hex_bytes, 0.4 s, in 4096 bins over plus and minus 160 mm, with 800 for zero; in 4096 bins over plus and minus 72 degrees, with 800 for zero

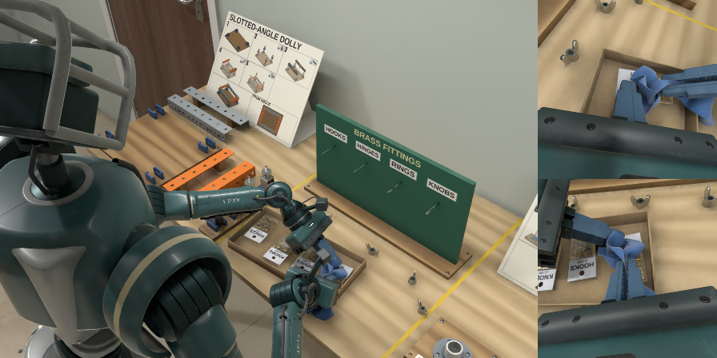R 70 1026 831, 42 61 67, 85 -1 -52, 5. L 91 1033 888, 61 65 -45, -60 1 -80, 0. Base. Camera 1058, -4 65 76, 100 6 0

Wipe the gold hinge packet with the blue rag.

8858038AA800800800F10800800800800800800FFF800800800
